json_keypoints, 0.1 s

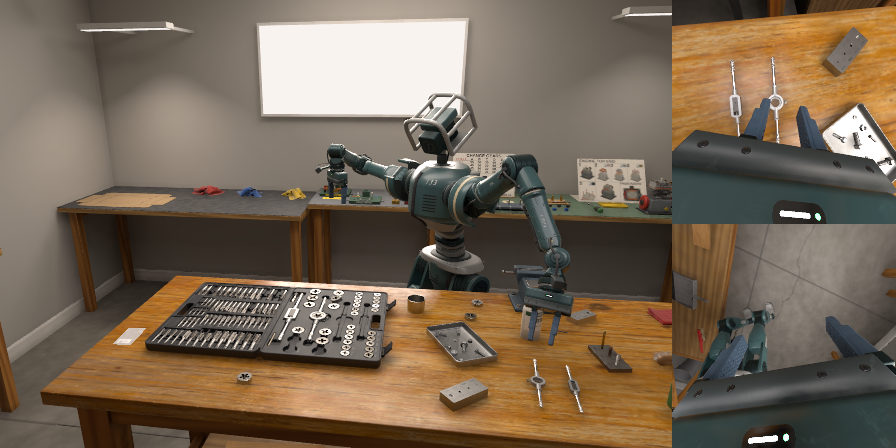R 301 -368 241, 0 1 -100, 0 -100 -1, 110. L 294 749 116, 50 29 -82, 51 -86 1, 38. Base. Camera 1254 1485 756, -43 -85 -29, -89 46 -1
{"right": {"points": [300.6, -368.8, 360.7, 300.6, -302.9, 241.2, 300.6, -432.9, 240.2]}, "left": {"points": [234.8, 714.9, 214.6, 309.0, 724.6, 116.4, 279.6, 774.2, 116.0]}, "base": [0.0, 0.0, 0.000]}

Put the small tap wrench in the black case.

{"right": {"points": [300.9, -368.7, 360.6, 300.9, -302.8, 241.1, 300.9, -432.8, 240.2]}, "left": {"points": [216.8, 753.1, 212.0, 287.4, 771.5, 112.5, 251.7, 816.8, 112.2]}}
